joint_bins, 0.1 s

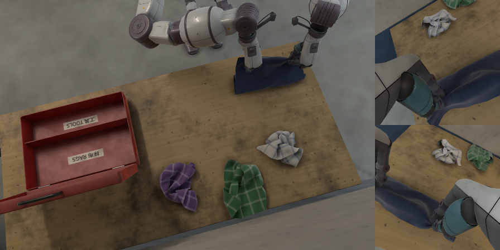R joints 110 31 -59 103 65 -103 71, 752 -37 930, -31 17 -93, 94 -12 -33, 0, tips 18 51 153, 31 63 155, 4 62 155. L joints 99 33 -43 96 61 -104 40, 798 144 911, -34 -9 -94, -94 12 33, 0, tips 21 -45 153, 31 -62 155, 5 -58 152. Torso joints 287. Base. Camera 1279 -448 2020, -29 5 -96, 30 95 -4

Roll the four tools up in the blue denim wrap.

126 129 128 131 128 128 130 0 128 128 128 128 128 128 128 128 128 128 130 125 130 131 130 130 0 128 128 128 128 128 128 128 128 128 128 128 128 128
